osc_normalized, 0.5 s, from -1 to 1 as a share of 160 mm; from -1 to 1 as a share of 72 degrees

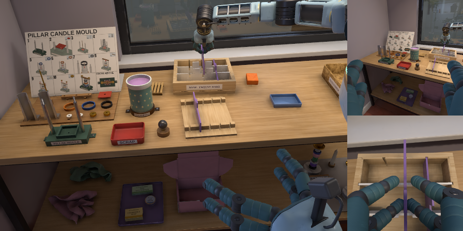R 593 -577 169, 16 -56 -82, -96 -27 0, 15, tips 19 -15 131, 19 16 131, -19 8 129, -19 -8 129. L 316 357 349, 70 -71 -8, -72 -70 -3, 112, tips 19 66 131, 19 -66 131, -19 -66 131, -19 66 131. Base. Camera 319 673 677, 27 -78 -57, -95 -30 -5

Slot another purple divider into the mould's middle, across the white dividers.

[0.002, 0.000, -0.109, 0.000, 0.000, 0.000, 0.73, 0.000, 0.000, 0.000, 0.000, 0.000, 0.000, 0.000, 0.000, 0.000, 0.000, 0.000, 0.000, 0.000, 0.000, 0.000, 0.000, 0.000, 0.000, -1.00, 0.000, 0.000, 0.000, 0.000, 0.000, 0.000, 0.000, 0.000, 0.000, 0.000, 0.000, 0.000, 0.000, 0.000, 0.000]
